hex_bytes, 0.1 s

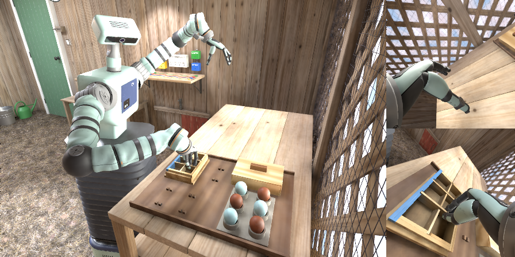R -22 507 732, 3 100 -2, 52 0 85, 0, tips 14 31 104, 19 41 105, 4 44 105. L 115 163 1076, 0 100 0, -99 0 14, 81, tips 13 10 103, 18 -89 104, 3 -90 105. Base. Camera 550, -1 42 91, 100 2 0

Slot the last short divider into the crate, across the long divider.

800800800800800800FFF800800800800800800800800800800800800800800800000800800800800800800800800800800800800
